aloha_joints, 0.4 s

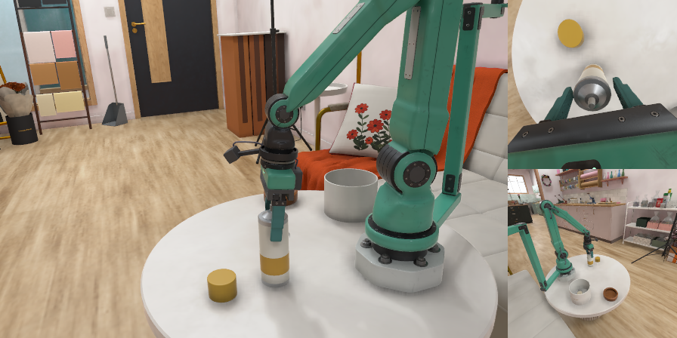R joints -45 -10 145 39 0, 180 181 574, 7 7 -99, 71 -71 0, 73. Camera -251 732 931, 61 -72 -33, -77 -64 -5
[-0.788, -0.172, 2.523, 0.685, 0.000, 0.67]

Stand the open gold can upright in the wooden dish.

[-0.789, -0.145, 2.539, 0.641, 0.000, 0.67]
